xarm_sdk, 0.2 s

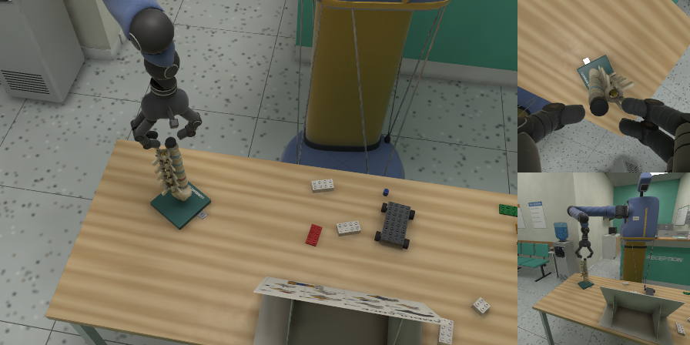R 531 -547 300, 3 -10 -99, 37 -92 10, 45, tips 0 -36 160, 15 32 161, -15 31 161. Base. Camera 1376 -249 1415, -56 -5 -83, -6 100 -1
arm.set_servo_cartesian([530.8, -547.2, 300.4, 174.1, 0.2, 21.6])
arm.set_gripper_position(251)
arm.move_thumb(0.0, -35.7, 160.3)
arm.move_index(15.2, 31.8, 160.5)
arm.move_middle(-15.2, 31.5, 160.6)
base.move(0.0, 0.0, 0.0)

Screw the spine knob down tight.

arm.set_servo_cartesian([530.2, -543.8, 288.7, 178.4, 0.3, 24.1])
arm.set_gripper_position(205)
arm.move_thumb(0.0, -31.9, 158.9)
arm.move_index(15.2, 25.8, 159.5)
arm.move_middle(-15.2, 25.5, 159.6)
